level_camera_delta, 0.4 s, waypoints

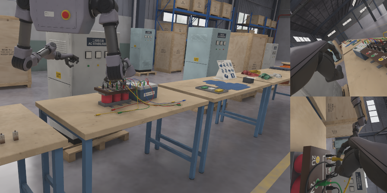R -242 359 1706, -25 65 72, -96 -27 -9, 1, tips 15 34 108, 22 55 109, 5 45 62, -12 43 56, -28 41 51. L -534 268 1832, 48 80 37, -59 60 -53, 10, tips 15 -29 108, 22 -64 109, 5 -44 75, -11 -40 66, -27 -37 59. Base. Camera 552, 2 26 97, 100 -7 0

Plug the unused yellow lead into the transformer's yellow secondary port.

R501516502500500500499t501507497i499493496m500500501r500500500l500500500 L500500500500500500501t500500500i500500500m500500500r500500500l499500500
